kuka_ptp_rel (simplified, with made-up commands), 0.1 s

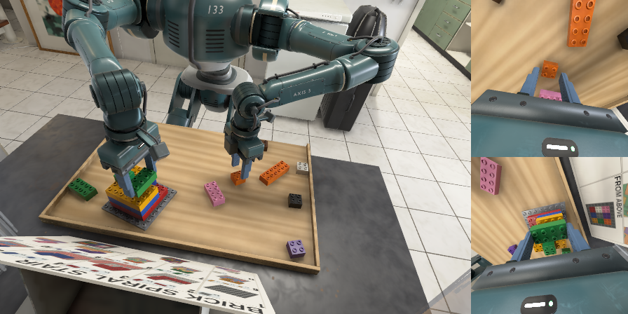R joints 99 -8 -107 42 -70 86 -32, 565 42 125, -1 0 -100, 99 -17 0, 63. L joints 101 55 -111 117 90 -77 14, 399 227 58, -1 0 -100, 74 68 0, 41. Torso joints 254. Base. Camera 872 296 549, -71 -13 -69, -25 96 8

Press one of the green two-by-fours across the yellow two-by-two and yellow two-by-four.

R: GRIP(49.0)
